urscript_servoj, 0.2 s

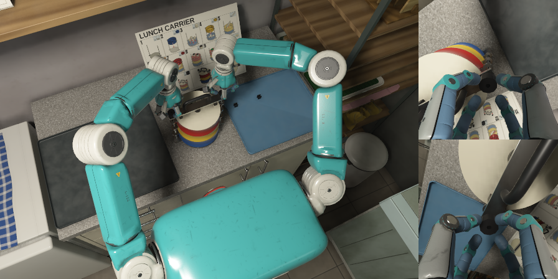R joints 123 49 -108 88 127 -77 68, 485 -162 221, 1 0 -100, 95 -30 1, 30, tips 0 -21 123, 21 0 123, 0 22 122, -22 0 122. L joints 133 27 -119 73 -34 73 158, 478 33 227, 1 0 -100, -31 95 0, 34, tips 0 23 123, 23 0 123, 0 -24 123, -23 0 124. Torso joints 467. Base. Camera -93 126 1156, 40 -17 -90, -38 -93 0
servoj([2.1462, 0.8623, -1.8929, 1.5298, 2.2184, -1.3474, 1.1865]) # right
rq_move(195) # right
set_thumb([0.000, -0.021, 0.123]) # right
set_index([0.021, 0.000, 0.123]) # right
set_middle([0.000, 0.022, 0.122]) # right
set_ring([-0.022, 0.000, 0.122]) # right
servoj([2.3148, 0.4632, -2.0725, 1.2778, -0.6018, 1.2717, 2.7556]) # left
rq_move(187) # left
set_thumb([0.000, 0.023, 0.123]) # left
set_index([0.023, 0.000, 0.123]) # left
set_middle([0.000, -0.024, 0.123]) # left
set_ring([-0.023, 0.000, 0.124]) # left
set_torso([0.467])
set_base([0.000, 0.000, 0.0000])

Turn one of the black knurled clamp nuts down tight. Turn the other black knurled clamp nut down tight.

servoj([2.0805, 0.8723, -1.7928, 1.5206, 2.1555, -1.4075, 0.7482]) # right
rq_move(191) # right
set_thumb([0.000, -0.023, 0.123]) # right
set_index([0.023, 0.000, 0.123]) # right
set_middle([0.000, 0.023, 0.123]) # right
set_ring([-0.023, 0.000, 0.123]) # right
servoj([2.3056, 0.4581, -2.0863, 1.2985, -0.6035, 1.2388, 2.7940]) # left
rq_move(186) # left
